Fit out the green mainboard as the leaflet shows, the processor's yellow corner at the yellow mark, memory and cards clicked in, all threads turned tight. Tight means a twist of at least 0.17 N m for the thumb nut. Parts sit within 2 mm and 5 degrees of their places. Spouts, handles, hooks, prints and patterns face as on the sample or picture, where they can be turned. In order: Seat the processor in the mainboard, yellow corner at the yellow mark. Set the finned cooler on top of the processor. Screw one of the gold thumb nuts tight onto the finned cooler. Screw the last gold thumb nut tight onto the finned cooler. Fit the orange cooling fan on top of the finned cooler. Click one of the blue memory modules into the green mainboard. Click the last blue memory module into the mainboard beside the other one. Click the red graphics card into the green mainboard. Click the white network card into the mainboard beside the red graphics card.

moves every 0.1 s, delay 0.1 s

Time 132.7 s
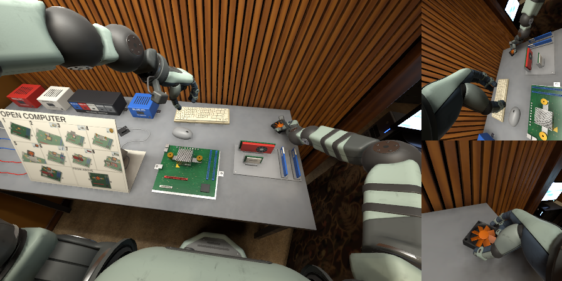C555 R587660382467577555585499553039t513503604i513573605m505537562r491534556e593579289 L480578335501600504429504430032t513483604i520438605m505438605r492466555e422507261 E507554

Rt500512500i501487500m500500499r500500499
Rt501524498i502477497m500500497r500500497
Rt501532495i503470494
Ri502471494m500500497r500500498
Rt501531495i502470493m500500497r500500498
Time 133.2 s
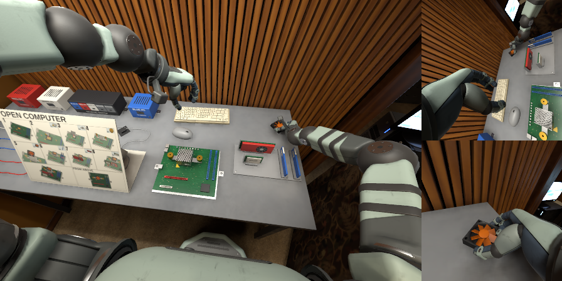C555 R587661382467577555585499553037t514505604i514571605m505537559r491534553e592579289 L480578335501600504429504430032t513483604i520438605m505438605r492466555e422507261 E507554

Rr500500498
Rm500500497r500500498
hold
Rm500500498r500500498
R500498499m500500498
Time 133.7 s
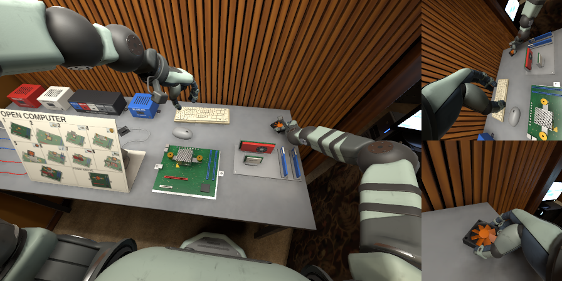C555 R587661382467577555585499553036t514505605i513571605m505537555r491534550e592579289 L480578335501600504429504430032t513483604i520438605m505438605r492466555e422507261 E507554

R499495499
R496489497500499500500t501531495m500501498r500501498
R490484495500498500500
R481480491500496500500e508487496
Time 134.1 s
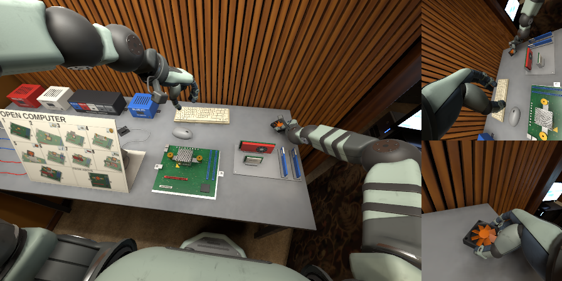C555 R585657381466577554584499554037t513505605i512571605m505538553r491535548e593576288 L480578335501600504429504430032t513483604i520438605m505438605r492466555e422507261 E507554

R473478488500494500500
R465478485500492500500r500501499
R459478482500491500500
R456478481500490500500
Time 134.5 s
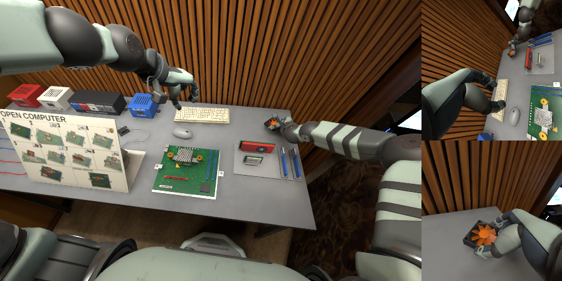C555 R570648375460577550577499563037t513505605i512571605m505538553r491536547e596568286 L480578335501600504429504430032t513483604i520438605m505438605r492466555e422507261 E507554

R456478481500490500500
R456478481500490500500
R455480481500490500500
R454484481500490500500
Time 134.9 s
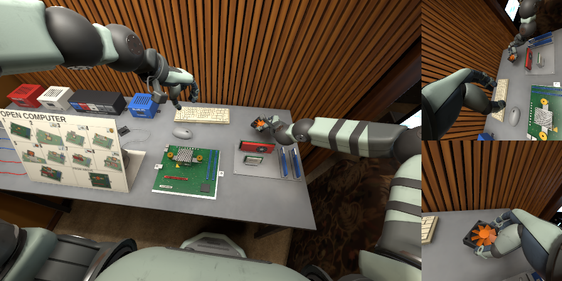C555 R550639367453577543567499574037t513505605i512571605m505538553r491536547e595561286 L480578335501600504429504430032t513483604i520438605m505438605r492466555e422507261 E507554

R454488480500490500500
R454493480500490500500e488498508
R453496480500490501500
R452499480500489500500
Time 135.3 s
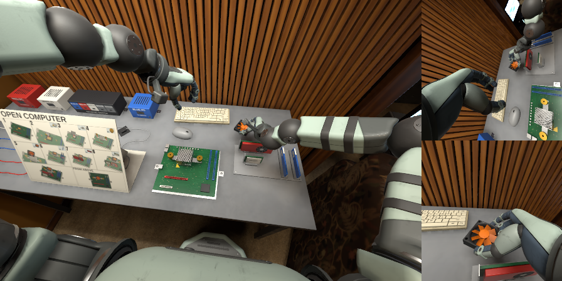C555 R530635358447577536555499584037t513505605i512571605m505538553r491536547e590559289 L481578335501600504429504430032t513483604i520438605m505438605r492466555e422507261 E507554

R451500479500489500500
R452500479500489500500
R452500479500489500500
R452500479500489500500
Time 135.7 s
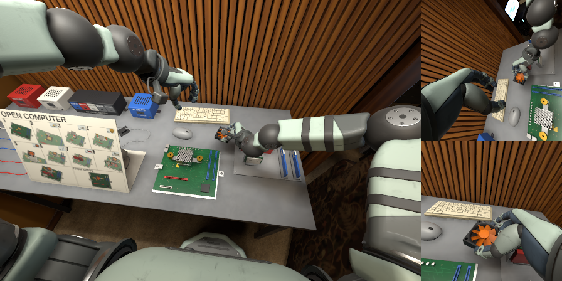C555 R508636349442577526540499592037t513505605i512571605m505538553r491536547e579558294 L481578335501600504429504430032t513483604i520438605m505438605r492466555e422507261 E507554

R452500480500490500500
R452500480500490501500e471506510
R453500480500489501500e473507508
R456502480500490500500e472507507
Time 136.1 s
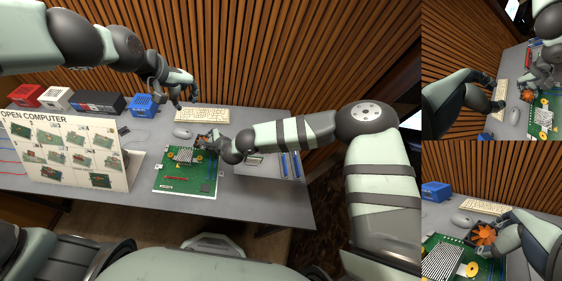C555 R487636340438576516525499597037t513505605i512571605m505538553r491536547e567559298 L481578335501600504429504430032t513483604i520438605m505438605r492466555e422507261 E507554

R460503482501491500500
R469504486501493500500
R478506490500495500500
R489506494t500531495
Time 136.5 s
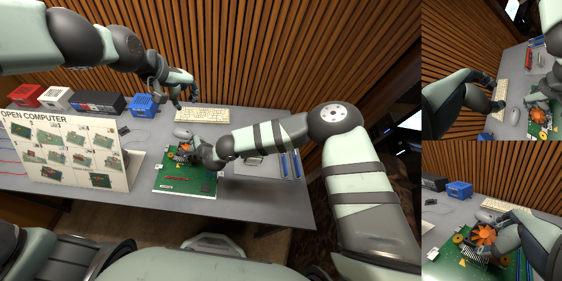C555 R473638334436577510514499599037t513505605i512571605m505538553r491536547e557562300 L481578335501600504429504430032t513483604i520438605m505438605r492466555e422507261 E507554

R497505497500499500500
R500502499
hold
hold
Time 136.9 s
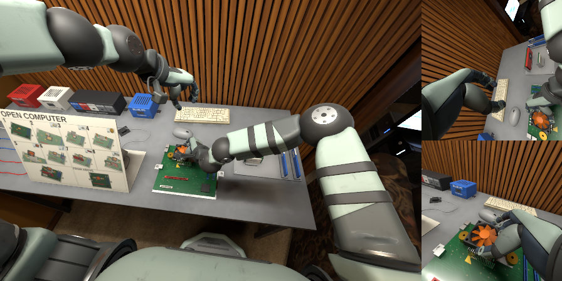C555 R471640333436577509513499599037t511505604i512571605m505538553r491536547e555563300 L481578335501600504429504430032t513483604i520438605m505438605r492466555e422507261 E507554

hold
hold
R502499499
Rt503531495
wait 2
R502499498500500501500
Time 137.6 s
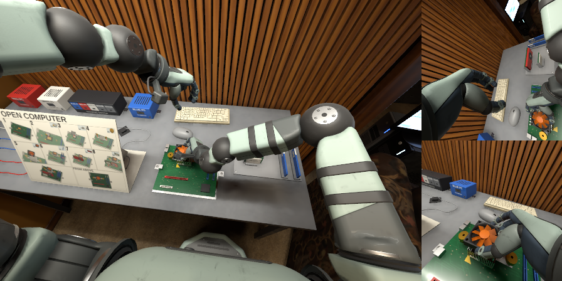C555 R472640333436577509513499599037t511505604i512571605m505538553r491536547e555563300 L481578335501600504429504430032t513483604i520438605m505438605r492466555e422507261 E507554

R503499498499500502500
R505499498499501502500
R506500497499501503500
R504501497499501503500
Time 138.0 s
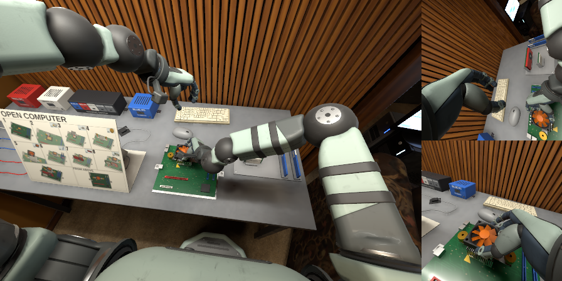C555 R473640333434575509514501599037t511505604i512571605m505538553r491536547e558564300 L481578335501600504429504430032t513483604i520438605m505438605r492466555e422507261 E507554

R503502498
R502503499
R501503499t504531495
R500503499
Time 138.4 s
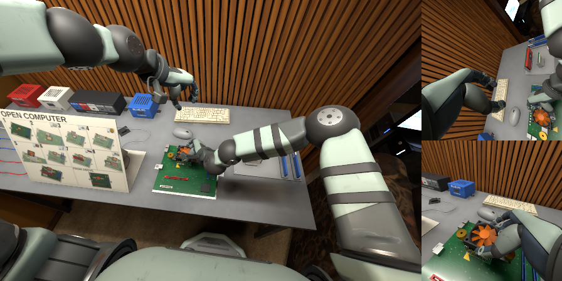C555 R474641332433574509515501599037t512505604i512571605m505538553r491536547e559565300 L481578335501600504429504430032t513483604i520438605m505438605r492466555e422507261 E507554

R500504499
R500504499
R501503499
R501502499
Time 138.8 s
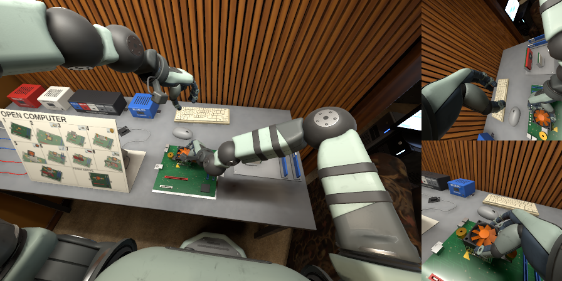C555 R474643332433574509515501599037t513505605i512571605m505538553r491536547e558566301 L481578335501600504429504430032t513483604i520438605m505438605r492466555e422507261 E507554

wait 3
Rt501516499i501484499
Rt499500500i499500500
Rt500499500i500501500
R501499499
R501496499t501500500i501500500
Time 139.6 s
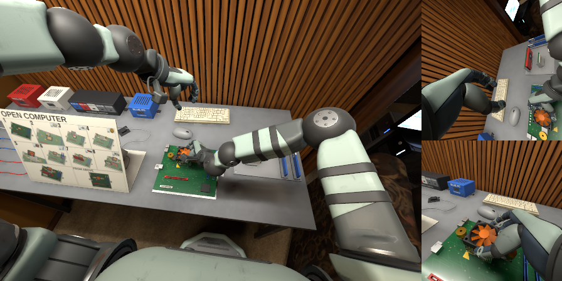C555 R474643332433574509515501599040t513502604i512573605m505538553r491536547e558566301 L481578335501600504429504430032t513483604i520438605m505438605r492466555e422507261 E507554

R501491499t500499500i500501500
R500486498t500496500i500505500
R500483498t500495500i500508500m500499504r500499504
R500485499t500497500i500505500m500500505r500498506
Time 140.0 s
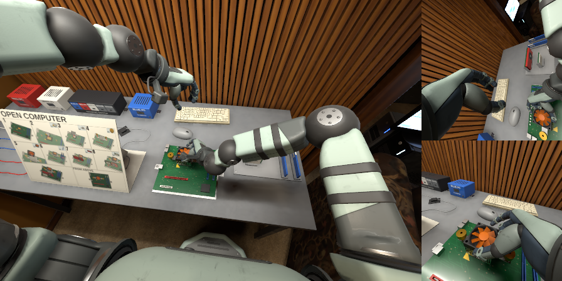C555 R474639332433574509515501599045t513500604i513576605m505538553r491536547e559563300 L481578335501600504429504430032t513483604i520438605m505438605r492466555e422507261 E507554

R501490499t499500500m500500505r500498506
Rt500501500m500500505r500499505
Rt500501500m500499504
R500499499m500499504r500500502
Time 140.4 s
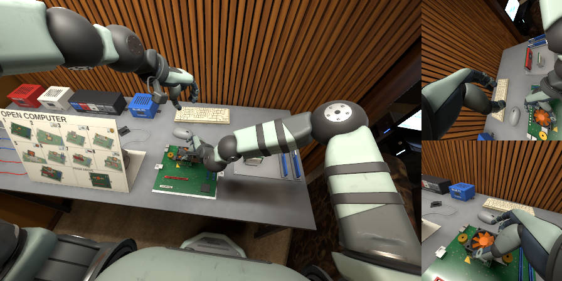C555 R474636332433574509515501599047t513498604i513580605m505537560r491534554e560561300 L481578335501600504429504430032t513483604i520438605m505438605r492466555e422507261 E507554

hold
hold
Rt500499500i501501500m500500503
Rt500496500i503505500m499504519
Rt500493499i506508499m499520535
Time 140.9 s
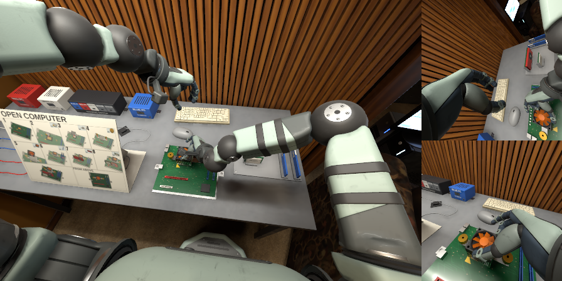C555 R474636332433574509515501599048t513498604i513580605m505536565r491534555e559561300 L481578335501600504429504430032t513483604i520438605m505438605r492466555e422507261 E507554

Rt500493499i506507499m501546537
Rt500495499i502504499m501547522
Ri502502499m501533506
Ri501501500m500514500
